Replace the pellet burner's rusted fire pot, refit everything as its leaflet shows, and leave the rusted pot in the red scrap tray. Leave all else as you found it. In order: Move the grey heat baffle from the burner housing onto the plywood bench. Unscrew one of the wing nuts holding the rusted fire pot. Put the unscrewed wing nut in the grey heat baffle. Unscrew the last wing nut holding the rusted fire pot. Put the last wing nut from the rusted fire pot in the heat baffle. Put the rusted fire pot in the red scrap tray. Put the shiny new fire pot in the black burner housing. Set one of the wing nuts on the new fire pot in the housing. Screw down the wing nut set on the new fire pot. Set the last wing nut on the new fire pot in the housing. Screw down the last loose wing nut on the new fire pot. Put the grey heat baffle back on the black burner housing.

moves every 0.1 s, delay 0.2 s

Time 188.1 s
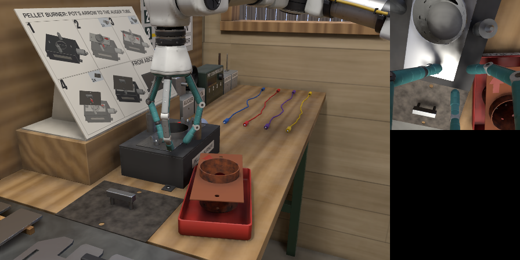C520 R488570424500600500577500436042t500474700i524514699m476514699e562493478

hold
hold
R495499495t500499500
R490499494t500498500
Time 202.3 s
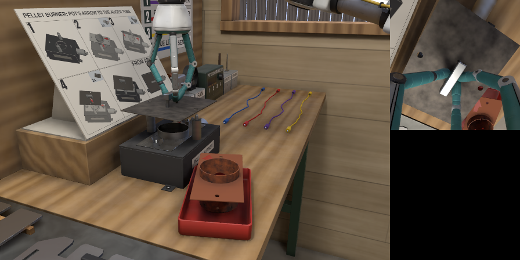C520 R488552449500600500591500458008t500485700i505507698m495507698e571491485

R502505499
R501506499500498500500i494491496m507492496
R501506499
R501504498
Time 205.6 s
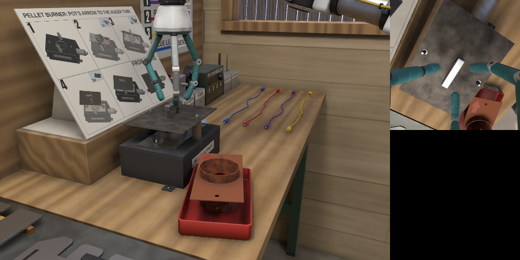C520 R488549449500600500592500460064t500461699i533519699m468519699e571490485

R512448493t500484500i515509500m485509500
R518450490t500483500i515509500m485508500e512471495
R521457488t500483500i515509500m485508500e516468495
R521464489t500486500i513507500m487507500e516471496
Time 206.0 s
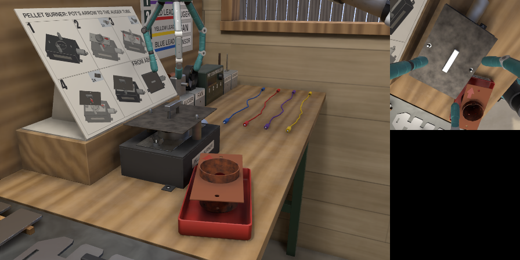C520 R491532447500600500592500460108t500439699i552530699m448530699e573481483

R515476491
hold
hold
hold
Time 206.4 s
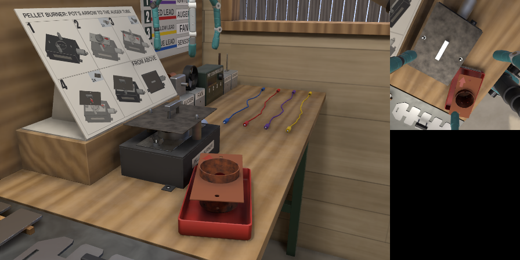C520 R497522445500600500592500460137t500425700i565537700m435537699e577473482

hold
hold
hold
hold
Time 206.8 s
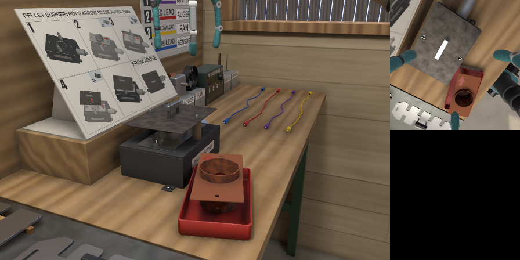C520 R497522445500600500592500460137t500425700i565537700m435537699e577473482

R501499498
hold
hold
hold
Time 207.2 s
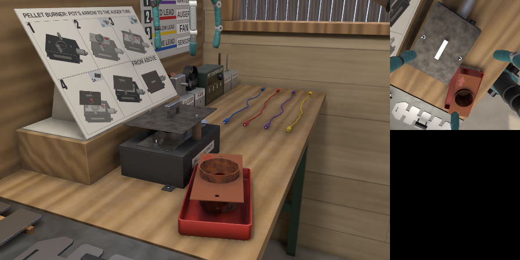C520 R497522444500600500592500460137t500425700i565537700m435537699e577473482

hold
hold
hold
hold
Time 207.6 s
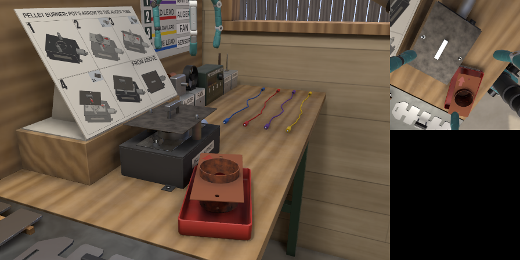C520 R497522444500600500592500460137t500425700i565537700m435537699e577473482

done
